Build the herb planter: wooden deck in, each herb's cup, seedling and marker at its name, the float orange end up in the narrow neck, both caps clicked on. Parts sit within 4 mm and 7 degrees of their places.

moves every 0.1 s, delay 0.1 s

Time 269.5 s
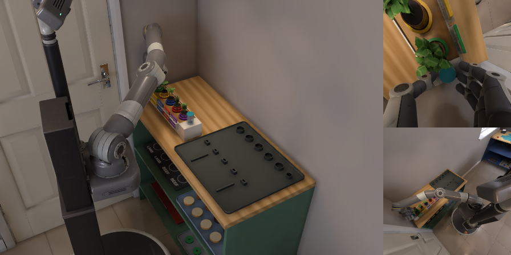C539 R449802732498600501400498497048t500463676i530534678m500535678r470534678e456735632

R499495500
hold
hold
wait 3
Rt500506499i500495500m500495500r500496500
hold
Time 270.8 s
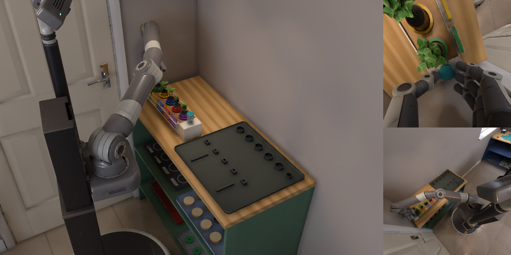C539 R448800732500600500400500497034t500470676i530527678m500527678r470528678e454735633

Rt500505500i500495500m500495500r500496500
Rt500505500i500495500m500495500r500496500
Rt500505500i500495500m500495500r500496500
Rt500505500i500495500m500495500r500496500
Rt500505500i500495500m500495500r500496500
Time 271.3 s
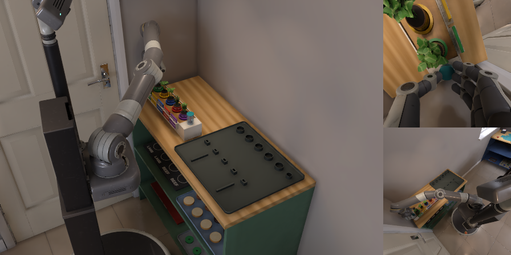C539 R448800732500600500400500497020t500477676i530520678m500520678r470522678e454735633

Rt500505500i500495500m500495500r500496500
Rt500504500i500495500m500495500r500496500
Rt500504500i500495500m500495500r500496500
Rt500504500i500495500m500495500r500496500
Rt500504500i500495500m500495500r500496500
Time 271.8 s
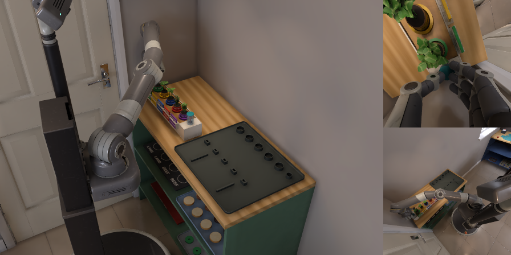C539 R448800732500600500400500497006t500483676i530513678m500513678r470517678e454735633

Rt500504500i500495500m500495500r500496500
Rt500504500r500496500
Rt500504500i500498500r500496500
Rt500504500r500496500
Rt500501500r500499500
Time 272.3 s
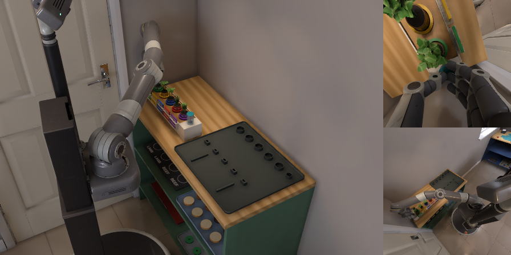C539 R448800732500600500400500497000t500488676i530507678m500509679r470511678e454735633

Rt500503498i500498499m500496498
Rt500504498r500500499
Rm500496499r500499500
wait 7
R500501500
R501505500
R501507499t500503499m500497498
R501509499t500508497i500498499m500494498r500498499
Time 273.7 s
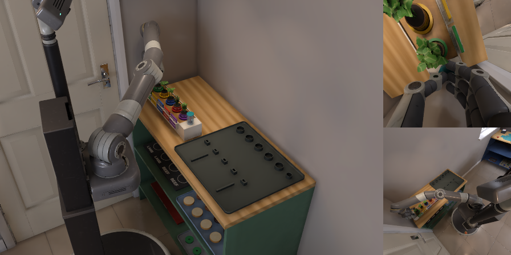C539 R448800732499600500400499497000t500489676i530505677m500508679r470509678e455735633

R501512500t500519490i500491496m500488495r500491496
R500514500t500530483i500486493m500481492r500486493
R501515500t500529482i500487493m500481491r500487493
R501518500i500493496r500493496
R500519500t500526484
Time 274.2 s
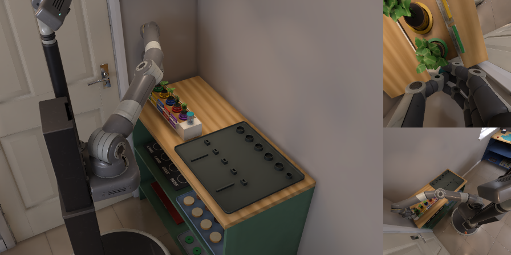C539 R449801731499600501400499497000t500494673i530492671m500510677r470495671e455736633

Rm500479493
Ri500500501r500500501
R499518500
hold
R499512500499500499500t500520488i500504501m500483495r500503501
R499503500t500500497i500520505m500499500r500518505
R498487500501500499500t500477502i500529506m500515501r500531506
